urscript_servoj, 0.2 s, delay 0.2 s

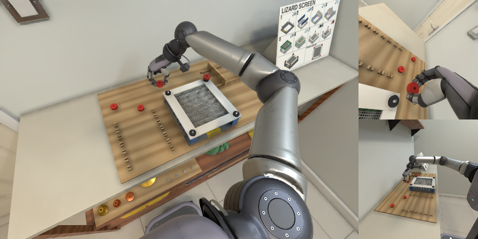R joints 96 55 92 83 -66 -66 -38, 557 -169 1003, 1 0 -100, 45 89 0, 22, tips 13 21 105, 20 56 105, 5 54 105, -9 37 47. Torso joints 754. Base. Head -27 56. Camera 115 -34 1415, 51 -25 -83, -45 -89 0
servoj([1.6690, 0.9586, 1.5990, 1.4501, -1.1502, -1.1548, -0.6667])
rq_move(187)
set_thumb([0.013, 0.021, 0.105])
set_index([0.020, 0.056, 0.105])
set_middle([0.005, 0.054, 0.105])
set_ring([-0.009, 0.037, 0.047])
set_torso([0.754])
set_base([0.000, 0.000, 0.0000])
set_head([-0.4636, 0.9697])

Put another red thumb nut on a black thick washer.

servoj([1.6199, 0.9941, 1.6209, 1.4139, -1.0426, -1.2651, -0.9560])
rq_move(234)
set_thumb([0.014, 0.036, 0.101])
set_index([0.019, 0.050, 0.103])
set_middle([0.005, 0.046, 0.102])
set_base([0.000, 0.000, 0.0003])
